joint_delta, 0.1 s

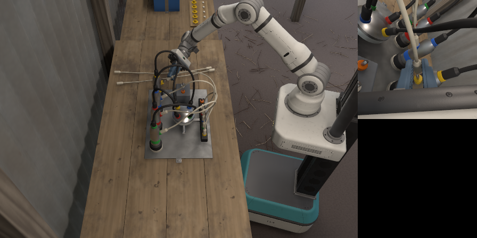R joints 15 51 88 -106 -81 -17, 677 54 1001, 14 95 -29, 56 17 81, 14. Torso joints 531. Base. Camera 332 1122 2057, 18 -61 -77, -96 -28 0

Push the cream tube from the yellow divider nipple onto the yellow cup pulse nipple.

R499504496503503500486 B500500500
